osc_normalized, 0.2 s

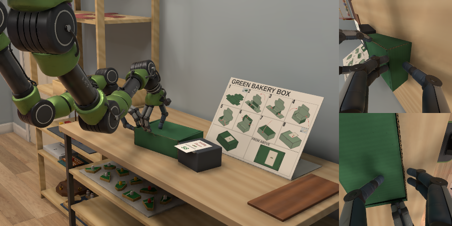R 642 82 92, -7 0 -100, -99 -8 7, 49, tips 0 -34 146, 12 33 147, -12 33 147. L 635 188 71, 27 -75 -60, 3 63 -77, 29, tips 0 24 145, 12 -22 146, -12 -23 147. Base. Camera -336 -1170 614, 62 73 -28, 77 -64 1

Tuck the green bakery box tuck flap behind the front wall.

[0.005, 0.003, 0.109, 0.000, 0.000, 0.000, 0.51, 0.000, 0.000, 0.001, 0.000, 0.003, 0.001, 0.000, 0.001, -0.001, 0.004, 0.000, 0.109, 0.000, 0.000, 0.000, 0.64, 0.000, 0.000, 0.000, 0.000, 0.000, 0.000, 0.000, 0.000, 0.000, 0.000, 0.000, 0.000]
